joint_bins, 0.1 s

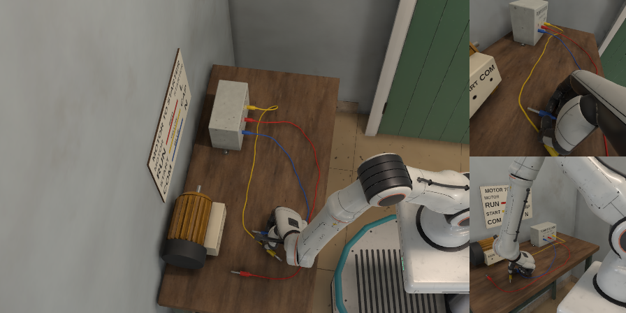R joints -13 39 121 120 -46 22, 576 -33 -1, 42 1 -91, -21 -97 -11, 0, tips 24 49 154, 26 80 156, 9 61 105, -14 57 94, -30 55 84. Torso joints 575. Base. Camera 550 620 1848, 6 -45 -89, -100 -2 -6

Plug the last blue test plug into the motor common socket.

128 129 127 128 128 128 0 128 130 128 128 127 127 128 128 127 128 128 128 129 128 127 128 128 128 128
